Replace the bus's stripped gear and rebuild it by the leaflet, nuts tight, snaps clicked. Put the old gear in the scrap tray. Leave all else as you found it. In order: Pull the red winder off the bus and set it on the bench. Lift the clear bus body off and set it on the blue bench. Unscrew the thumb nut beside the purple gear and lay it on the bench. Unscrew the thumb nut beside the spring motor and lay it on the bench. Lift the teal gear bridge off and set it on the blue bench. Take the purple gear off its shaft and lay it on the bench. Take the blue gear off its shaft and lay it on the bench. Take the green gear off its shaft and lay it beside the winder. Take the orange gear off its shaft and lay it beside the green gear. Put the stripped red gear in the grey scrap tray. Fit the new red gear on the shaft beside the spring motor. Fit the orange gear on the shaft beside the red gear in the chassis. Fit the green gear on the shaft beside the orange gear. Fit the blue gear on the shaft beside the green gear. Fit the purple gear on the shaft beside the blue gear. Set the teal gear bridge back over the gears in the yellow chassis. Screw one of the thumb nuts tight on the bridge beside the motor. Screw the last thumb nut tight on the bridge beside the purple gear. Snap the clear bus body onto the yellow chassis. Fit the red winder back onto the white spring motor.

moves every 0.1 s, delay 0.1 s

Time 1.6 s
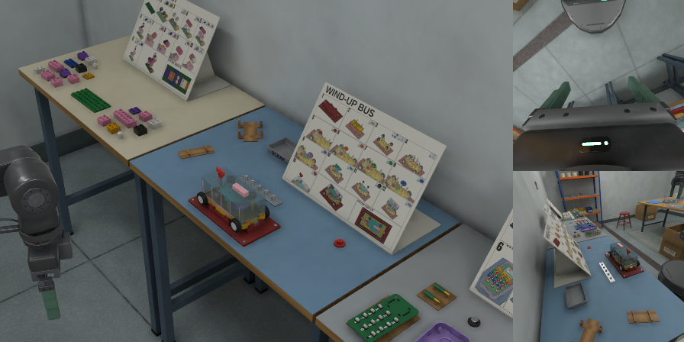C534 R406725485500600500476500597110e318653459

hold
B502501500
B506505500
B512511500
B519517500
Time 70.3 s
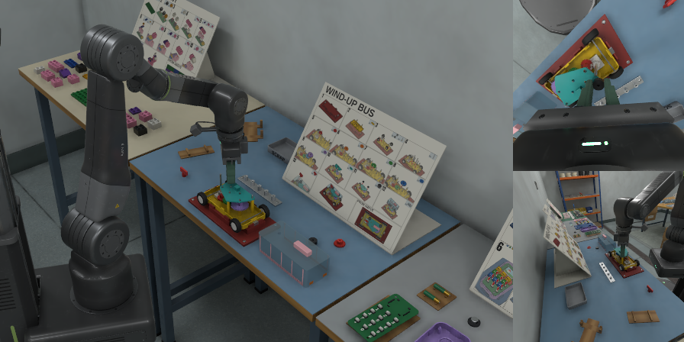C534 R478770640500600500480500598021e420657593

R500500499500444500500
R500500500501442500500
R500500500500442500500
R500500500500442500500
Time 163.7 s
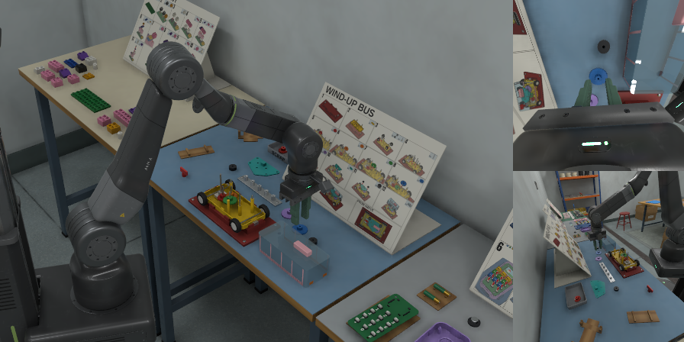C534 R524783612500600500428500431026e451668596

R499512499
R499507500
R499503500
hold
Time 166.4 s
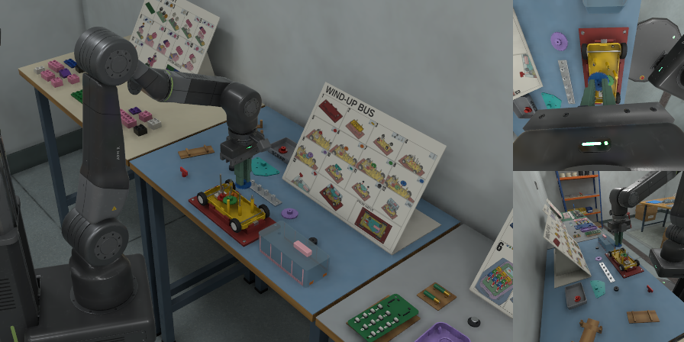C534 R486762626500600500428500431012e418655586

R497513500
R499508500
hold
hold
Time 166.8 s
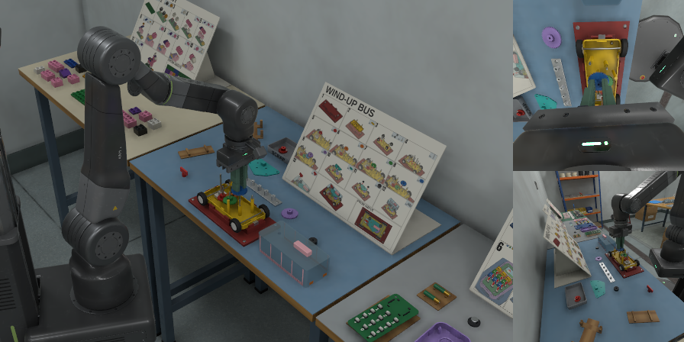C534 R484768626500600500428500431012e419655588

hold
hold
hold
R501500499
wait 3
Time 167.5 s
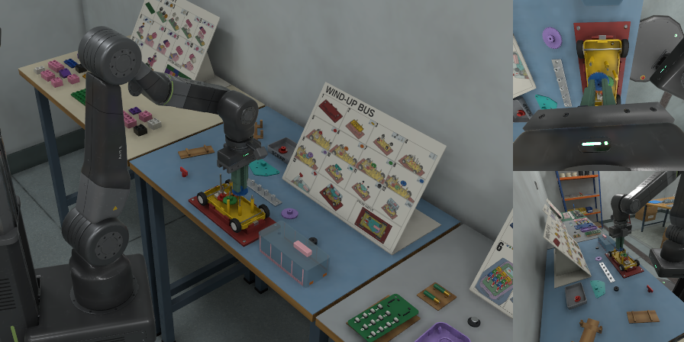C534 R485768626500600500428500431012e420656588

R499500500
R499502500
R500504500
R500505499
R499505499
R499505499
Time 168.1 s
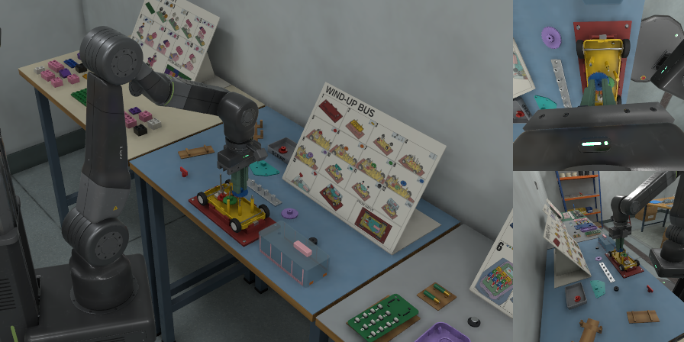C534 R485769627500600500428500431012e420656589

R500505500
R500505500
R500505499
R500504499
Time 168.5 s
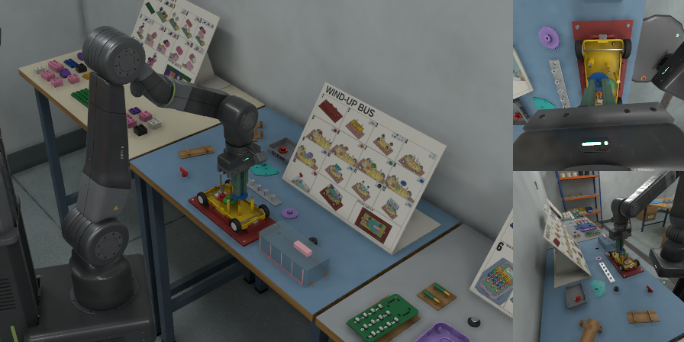C534 R485772626500600500428500431012e421656590

R500504499
R499505500
R499504500
R500503500
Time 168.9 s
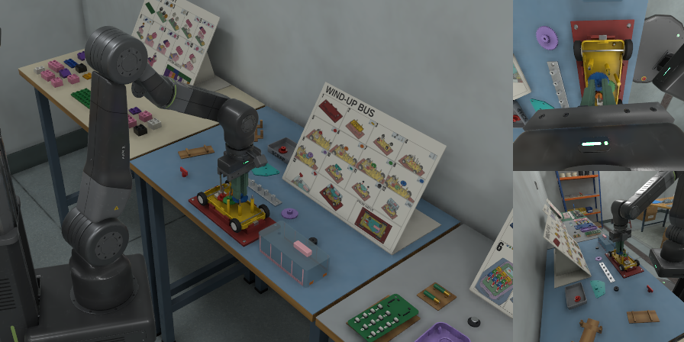C534 R485774626500600500428500431012e423657591

R500502499
R500502499
R499501499500500500510
R499500500500500500509
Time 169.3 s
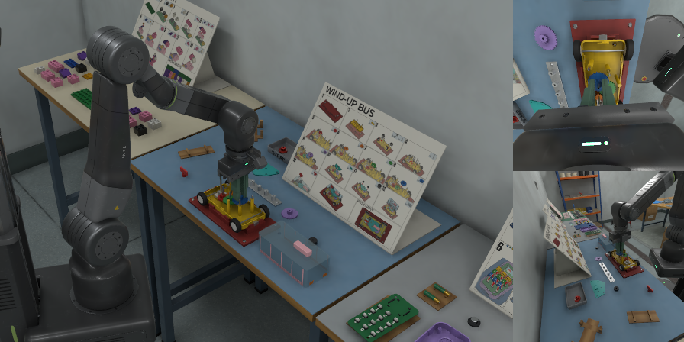C534 R485775626500600500428500431012e423657591

hold
R500500500
R500500499
hold
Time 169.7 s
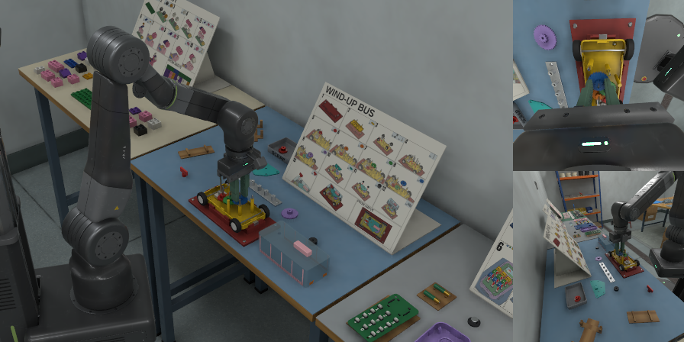C534 R485775627500600500428500431021e423657591

hold
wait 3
R500491500
R500482500
R503475499
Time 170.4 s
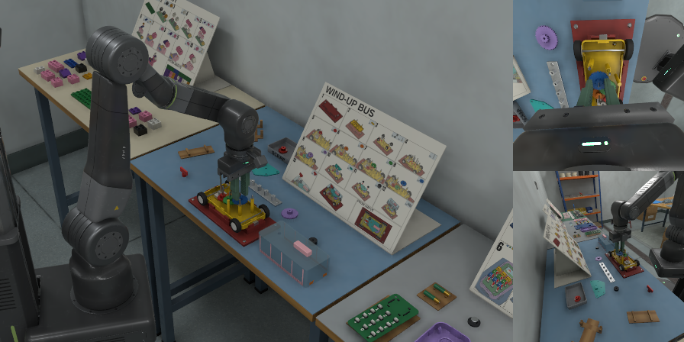C534 R485773626500600500428500431021e423657591

R508474500500501500505
R517481501499503500500
R527490502499504500500
R540497503500505500500
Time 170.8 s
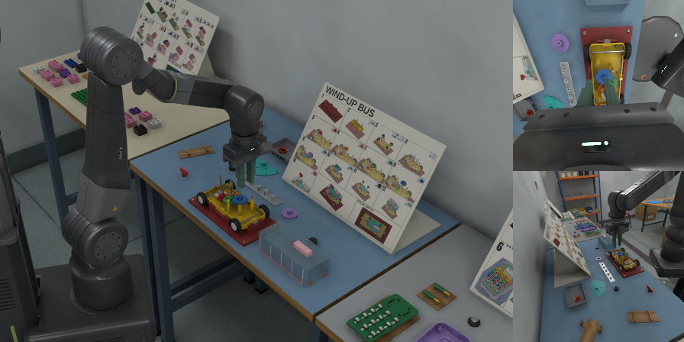C534 R490764627500600500426500433022e421656588

R549500503500507500500
R551507503500507500500
R546516503500506500500
R533529502500504500500
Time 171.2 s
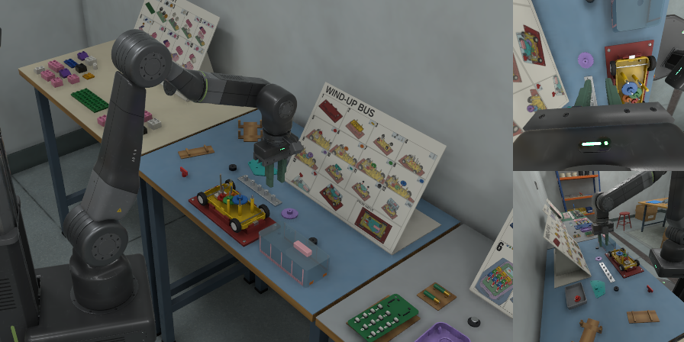C534 R510766629500600500420500440026e434660595

R519537501500503499500
R508533500
R501523500
R499511500
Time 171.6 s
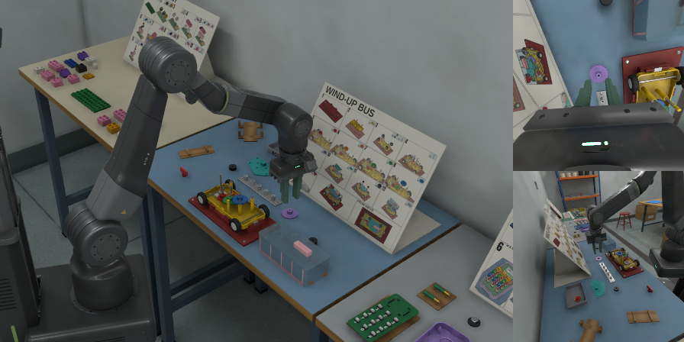C534 R518779629500600500418500443026e447667601

hold
R499500499
hold
hold
hold
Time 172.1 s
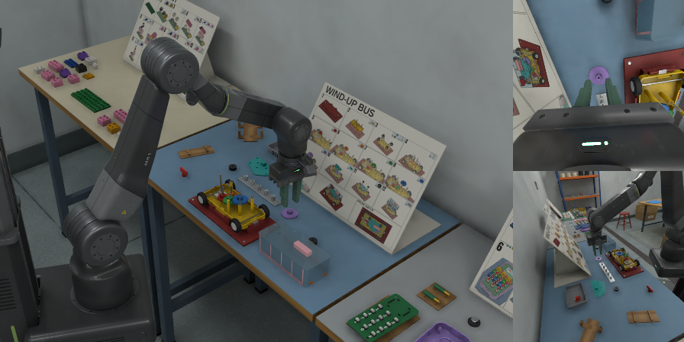C534 R518781629500600500418500443026e448668602

hold
hold
R499499499
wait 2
R499507499
R499515498
R499517498
R500513499501500500500
R499508499
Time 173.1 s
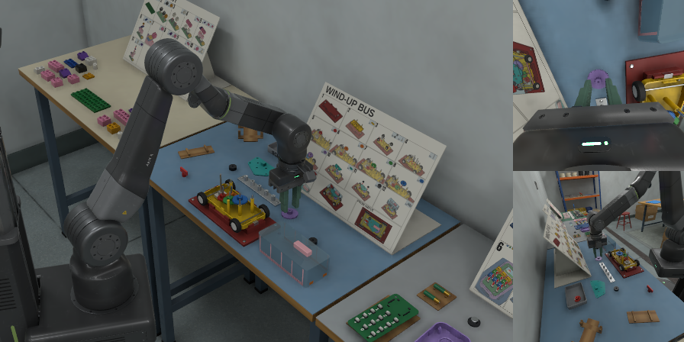C534 R518786629500600500418500443026e450670604

R499503499
hold
R499500500500500500474
hold
hold
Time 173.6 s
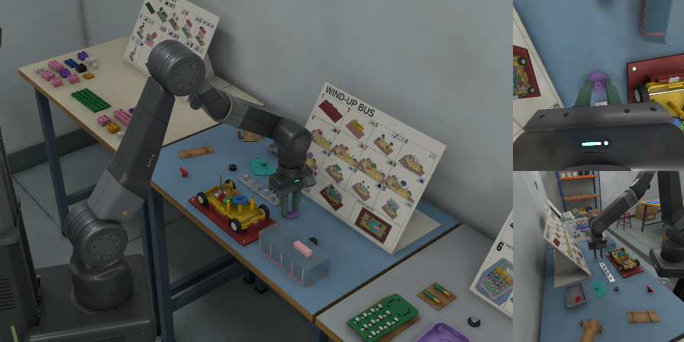C534 R518789629500600500418500443026e451670604

R500499499
hold
hold
hold
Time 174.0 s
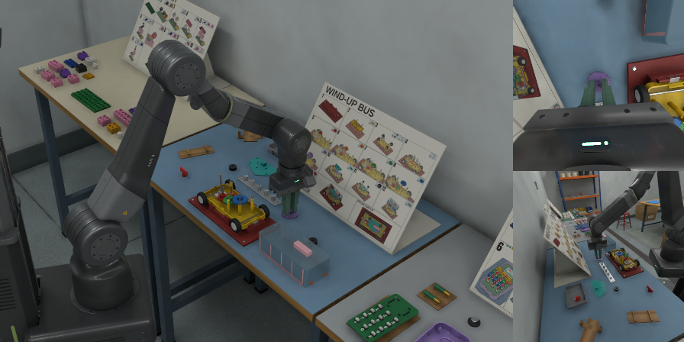C534 R518789629500600500418500443012e451670604

hold
R499490499
R499479499
R499463499
R497452499
R487449496
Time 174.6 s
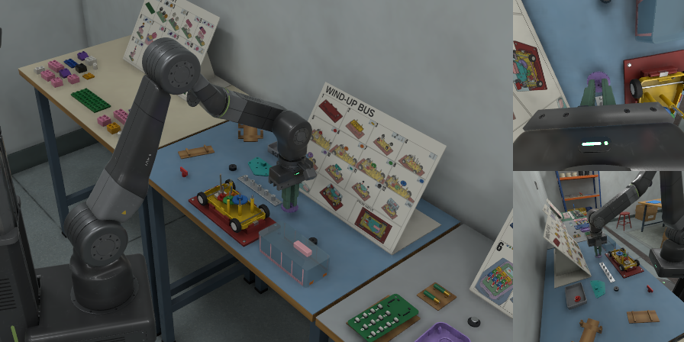C534 R518781629500600500418500443012e448668602

R475457493
R462472489
R453486486
R451495485
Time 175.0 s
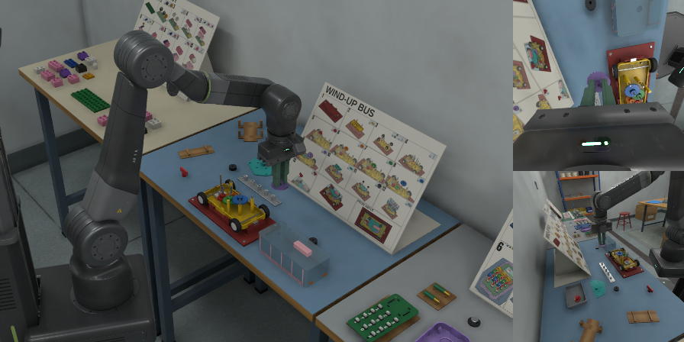C534 R508763626500600500418500443012e433660593

R454498486
R464500489
R475502493
R485508495
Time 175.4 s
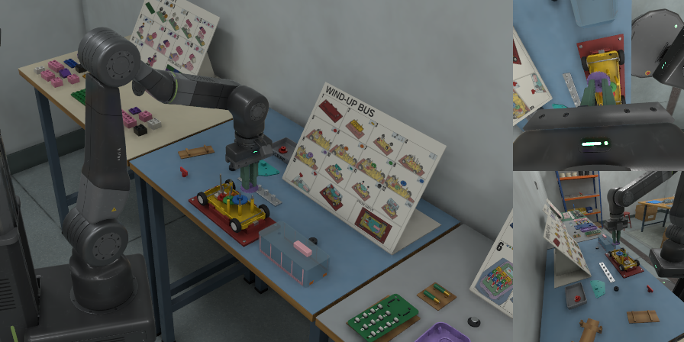C534 R490762620500600500418501443012e419655585

R490512497
R494514498
R498512499
R500507500
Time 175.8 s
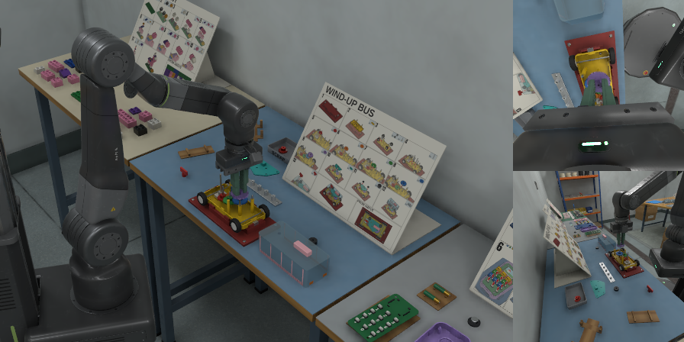C534 R485766619500600500418500443012e417655584

hold
hold
hold
R500501499
R500503499
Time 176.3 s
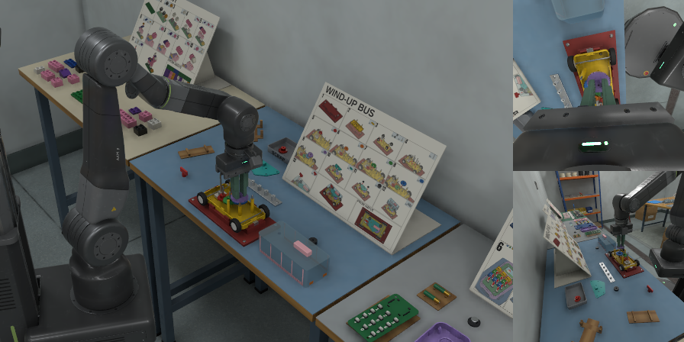C534 R485768619500600500418500443012e418655585

R500504499
R500504499
R500504500
R500505500
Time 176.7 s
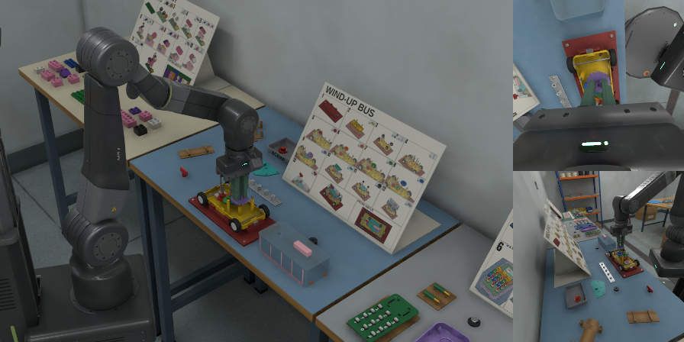C534 R485770619500600500418500443012e419655586

R500505500
R499505499
R499505499
R500505500
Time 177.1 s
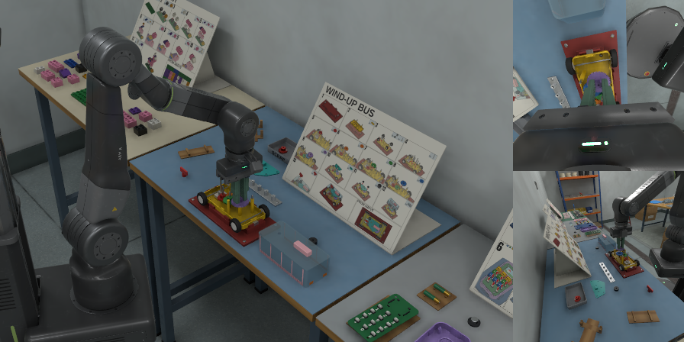C534 R485772619500600500418500443012e420655586

R500504500
R499503499
R499502499
hold
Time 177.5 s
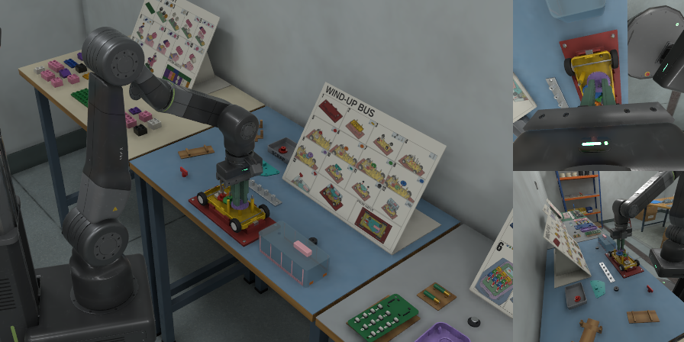C534 R485774619500600500418500443012e421656587

R500501500500500500510
R500501500500500500509
hold
hold
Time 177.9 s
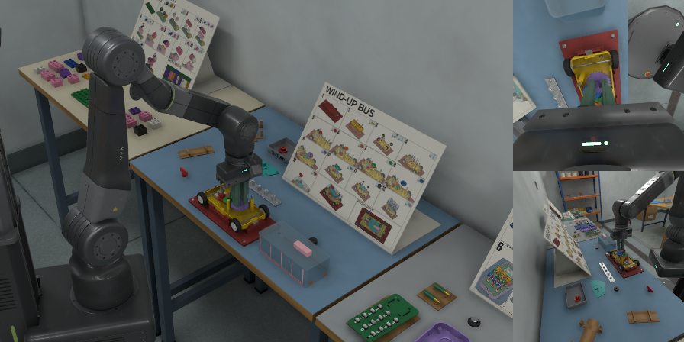C534 R485774619500600500418500443012e422656588

hold
hold
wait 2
R499490499
R500480500
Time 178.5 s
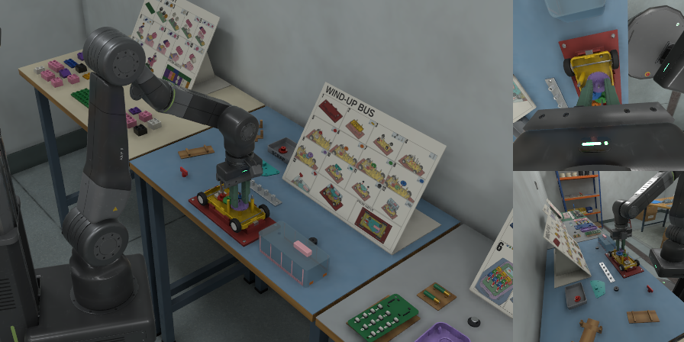C534 R485774619500600500418500443021e422656588

R501474506
R503475515500499500500
R506483528
R510493541500498500500
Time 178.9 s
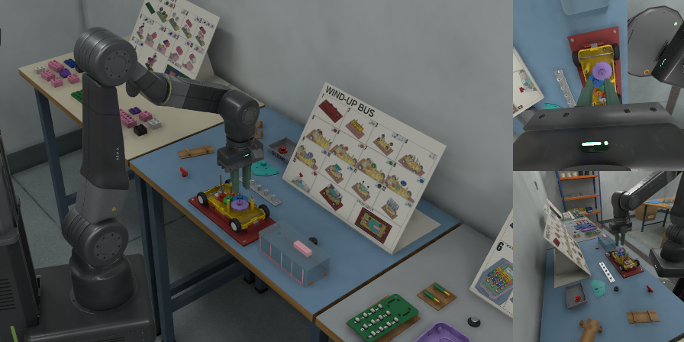C534 R486764623500600500418500443021e418655585

R513499551499498500500
R514500557500498500500
R513500559501498500500
R514500559501498500500
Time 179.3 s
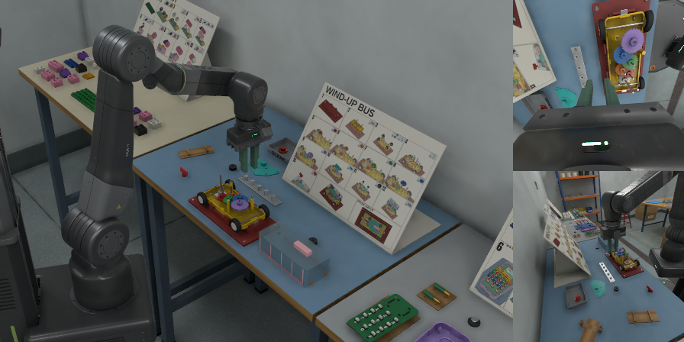C534 R491763646500600499420500440021e425658596

R514500560500498500500
R514501559500497500500
R513505556
R511511549501498500500
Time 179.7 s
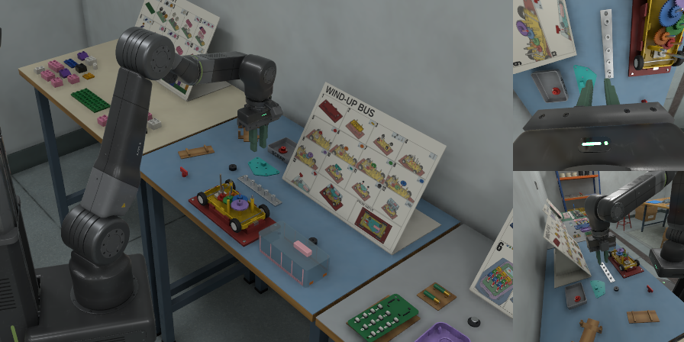C534 R497764671500600499422499438021e434666613

R508526537
R506538523
R503536510
R500525502
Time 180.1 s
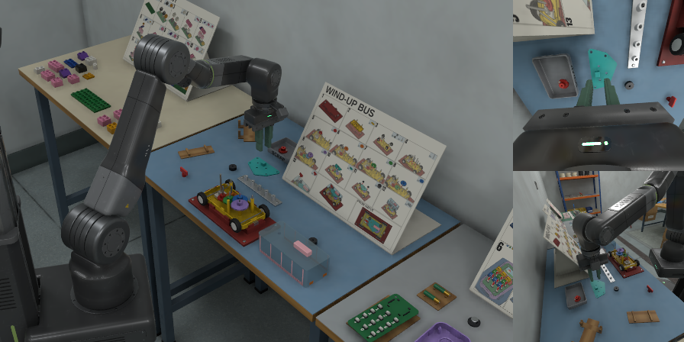C534 R500776686499600499423499437021e440676627

R499512499501499499500
hold
hold
R500499499
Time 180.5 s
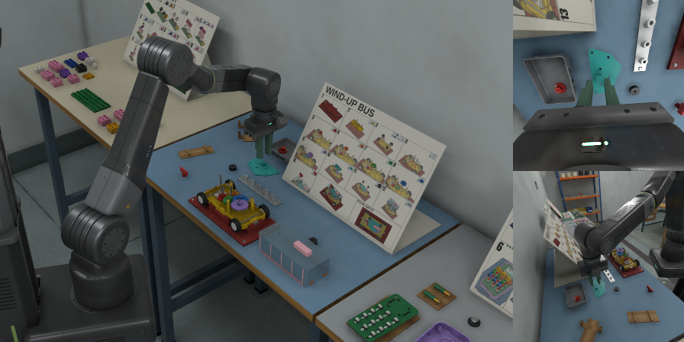C534 R500781686500600500423500436021e442679629

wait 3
R499507498500501500500
R499515498
R499517499
R499512499
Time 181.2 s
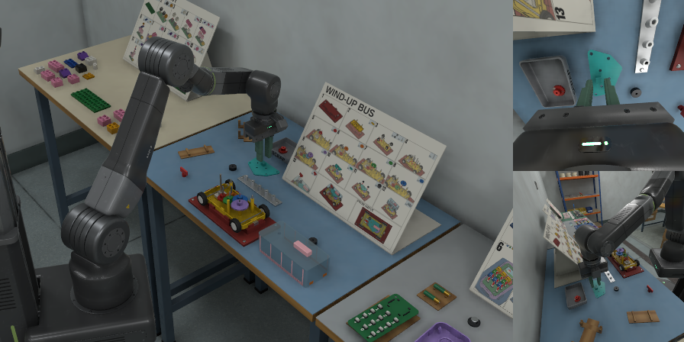C534 R500785686500600500423500437021e442680630

R499507499
hold
R500500499
R500499499501500500479
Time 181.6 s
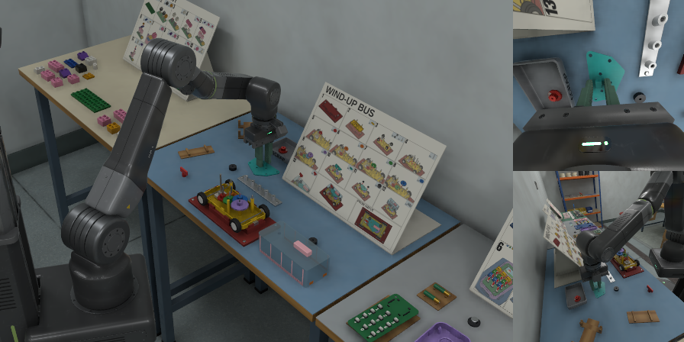C534 R500789686500600500423500437021e443681632

hold
R499499499500500500500
hold
hold
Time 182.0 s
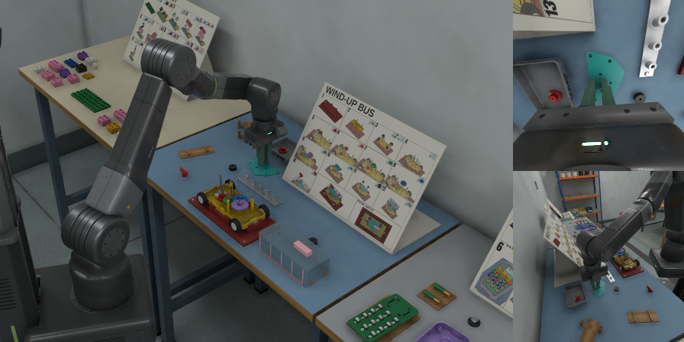C534 R500789686500600500423500437011e443681632

hold
R500490499
R500477499
R499460499
R498447498
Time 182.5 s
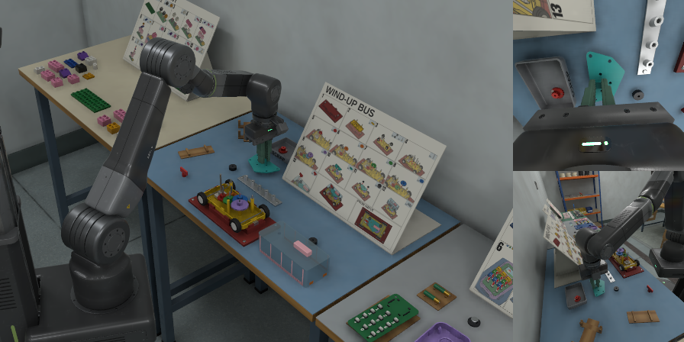C534 R501784686500600500423500436011e442679630

R497442494
R496447487
R491460472
R487474459
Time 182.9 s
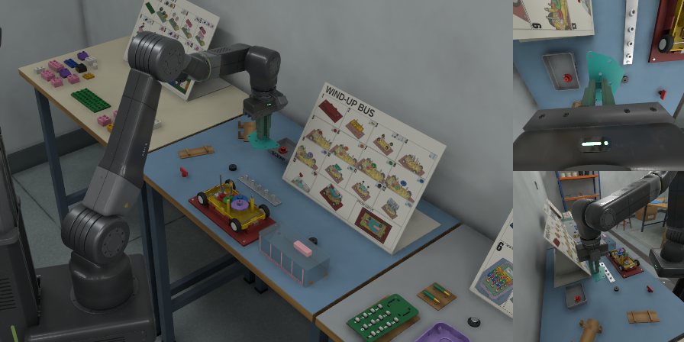C534 R500762684500600500423500436011e437672622

R483487448
R481495443
R480499440
R481499440
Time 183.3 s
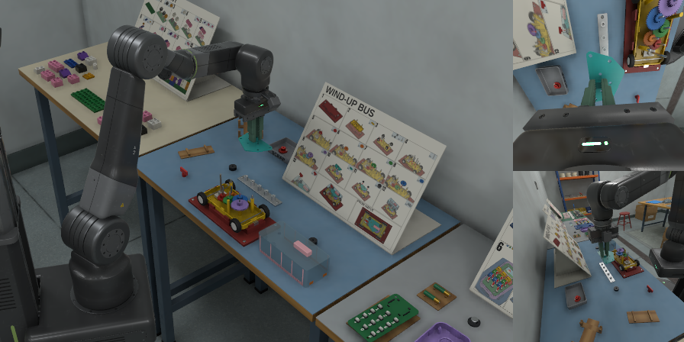C534 R493755664500600500423500437011e429662606

R482499442
R483500446
R485504456
R489509468
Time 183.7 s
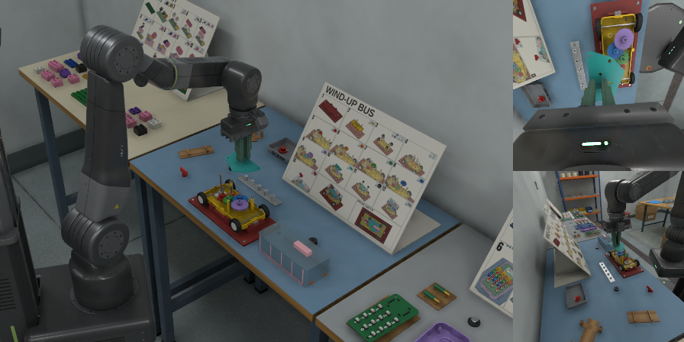C534 R486755639500600500423500436011e419656590

R494518482
R498524492
R500523498
R500516499
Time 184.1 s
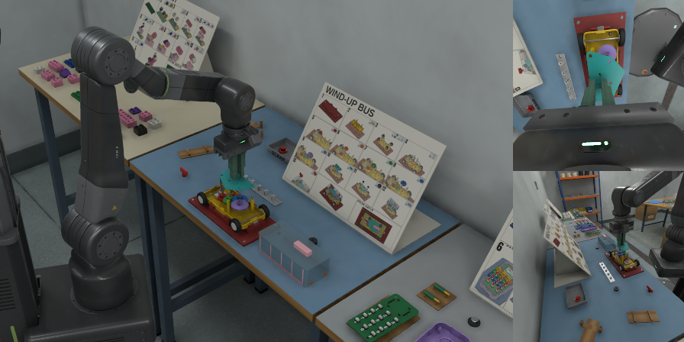C534 R483762630500600500423500437011e417655587

hold
hold
hold
R500501500
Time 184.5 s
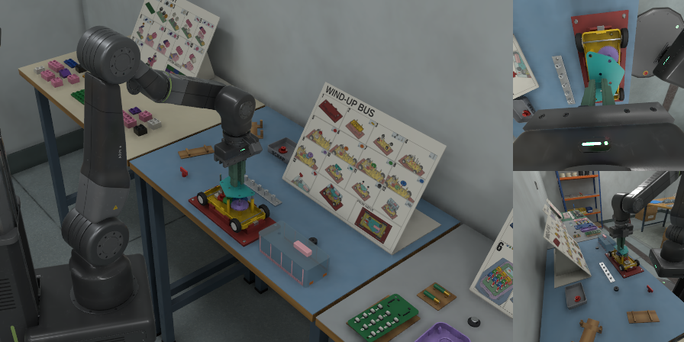C534 R483766630500600500423500436011e419656588

R500503500
R500504500
R500504500
R499504500
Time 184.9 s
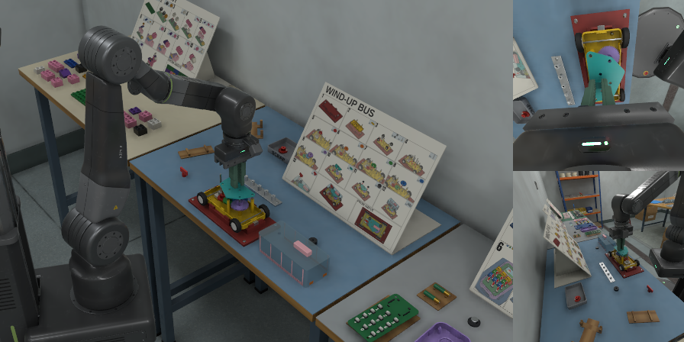C534 R483768630500600500423500436011e420656589

R499505500
R500505499
R500504499
R500502499500500500511
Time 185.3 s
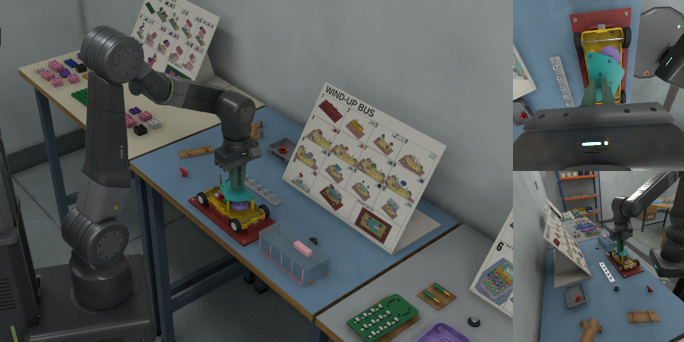C534 R483770630500600500423500436011e420656590

hold
hold
R499500500
hold
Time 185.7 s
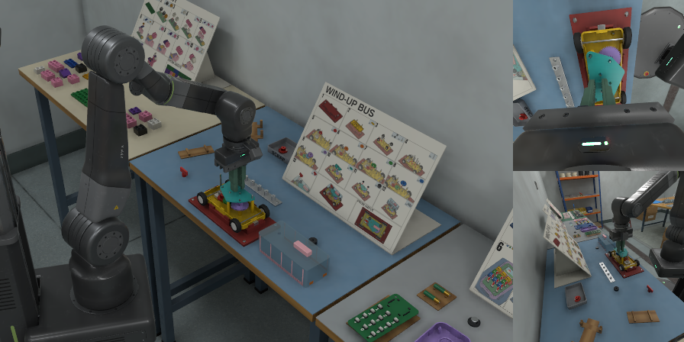C534 R483770630500600500423500436022e421656590

hold
R500500499
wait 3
R500490499
R499481501500499500510
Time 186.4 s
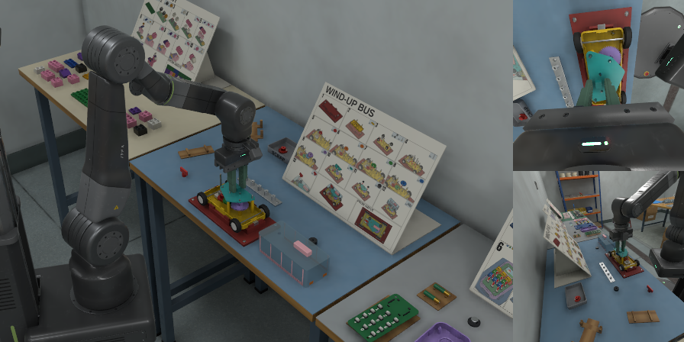C534 R483770630500600500423500436022e421656590

R498478506501497500500
R498482514500494500500
R498489524500490500500
R497496534500486500500
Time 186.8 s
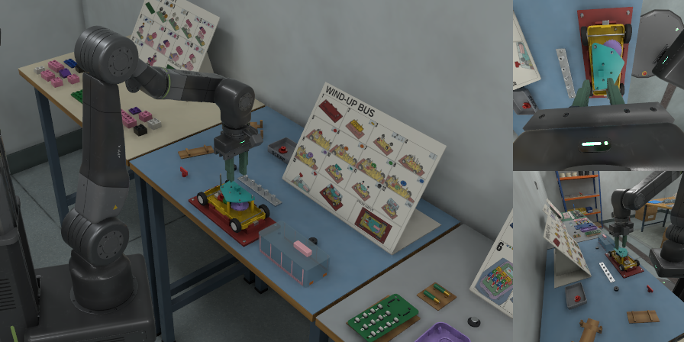C534 R483762634500600500427500432032e418655588

R495499546500481500500
R494499556500476500500
R494499560501474500500
R494501559501475500500
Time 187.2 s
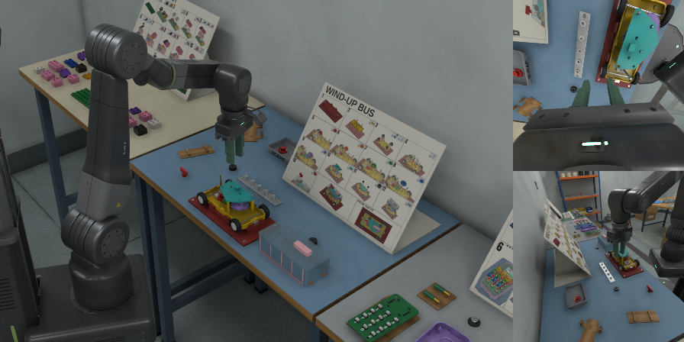C534 R480762655500600500451500413032e421658598

R495507555501477500500
R496516549500480500500
R497531534501486500500
R498541519501491500500
